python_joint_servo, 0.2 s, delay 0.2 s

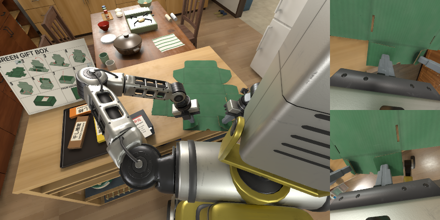R joints 75 46 -89 122 81 -67 75, 350 -74 30, 0 35 -94, 1 -94 -35, 0. L joints 100 43 -118 123 89 -48 78, 349 81 30, 1 -35 -94, 1 -94 35, 0. Torso joints 400. Base. Camera -43 149 662, 58 8 -81, 7 -100 -5
right.servo_j([1.302, 0.800, -1.552, 2.131, 1.411, -1.175, 1.304])
right.gripper.move(0.000)
left.servo_j([1.749, 0.749, -2.063, 2.147, 1.557, -0.839, 1.356])
left.gripper.move(0.000)
torso.move(0.400)
base.move(0.000, 0.000, 0.000)

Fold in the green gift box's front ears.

right.servo_j([1.311, 1.021, -1.464, 2.185, 1.585, -1.156, 1.107])
left.servo_j([1.796, 1.007, -2.022, 2.201, 1.718, -0.890, 1.093])
left.gripper.move(0.001)
